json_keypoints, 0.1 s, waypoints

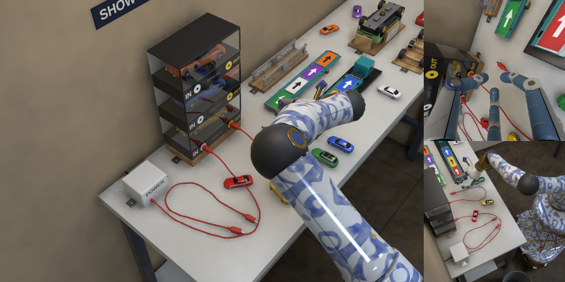R 622 -217 94, 72 8 -69, -69 -7 -72, 26, tips 0 -21 146, 18 10 147, -18 11 147. Base. Camera -7 395 955, 58 -35 -73, -57 -82 -6
{"arm": {"points": [536.0, -227.2, 176.5, 638.0, -215.9, 110.3, 606.8, -218.8, 77.3], "thumb": [0.0, -20.6, 146.4], "index": [18.2, 10.3, 146.6], "middle": [-18.0, 10.6, 146.6]}, "base": [0.0, 0.0, 0.000]}

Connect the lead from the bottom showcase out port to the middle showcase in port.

{"arm": {"points": [554.6, -229.7, 142.4, 655.4, -220.1, 74.0, 622.9, -222.9, 41.3], "thumb": [0.0, -21.0, 146.7], "index": [18.2, 10.2, 146.7], "middle": [-18.7, 11.5, 146.8]}, "base": [0.0, 0.1, 0.000]}
